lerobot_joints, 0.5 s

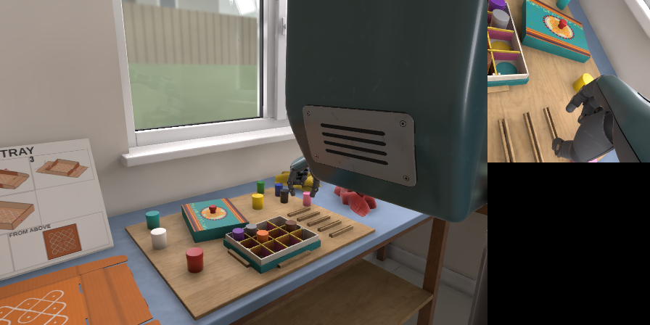R joints 36 73 -55 93 100 -41 -42, 499 -333 83, 1 1 -100, 71 70 1, 25, tips 15 19 125, 15 75 125, 6 43 74, -10 40 65, -22 40 58. Torso joints 704. Base. Camera -124 330 422, 78 -56 -26, -58 -81 -1
{"j1.pos": 35.8, "j2.pos": 73.2, "j3.pos": -55.4, "j4.pos": 92.5, "j5.pos": 100.2, "j6.pos": -41.1, "j7.pos": -42.1, "grip.pos": 26, "thumb_x.pos": 14.9, "thumb_y.pos": 18.8, "thumb_z.pos": 124.6, "index_x.pos": 15.2, "index_y.pos": 75.0, "index_z.pos": 125.1, "middle_x.pos": 6.5, "middle_y.pos": 43.3, "middle_z.pos": 74.2, "ring_x.pos": -10.4, "ring_y.pos": 40.5, "ring_z.pos": 65.1, "little_x.pos": -21.9, "little_y.pos": 39.7, "little_z.pos": 57.8, "t1.pos": 704.1, "forward.pos": 0.0, "left.pos": 0.0, "turn_left.pos": 0.0}

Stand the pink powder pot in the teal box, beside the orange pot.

{"j1.pos": 39.8, "j2.pos": 66.7, "j3.pos": -51.3, "j4.pos": 72.8, "j5.pos": 107.2, "j6.pos": -51.6, "j7.pos": -58.0, "grip.pos": 26, "thumb_x.pos": 15.0, "thumb_y.pos": 18.3, "thumb_z.pos": 124.6, "index_x.pos": 15.1, "index_y.pos": 75.0, "index_z.pos": 125.1, "middle_x.pos": 6.5, "middle_y.pos": 43.3, "middle_z.pos": 74.4, "ring_x.pos": -10.4, "ring_y.pos": 40.5, "ring_z.pos": 66.0, "little_x.pos": -21.4, "little_y.pos": 38.6, "little_z.pos": 59.4, "t1.pos": 704.2, "forward.pos": 0.0, "left.pos": 0.0, "turn_left.pos": 0.0}
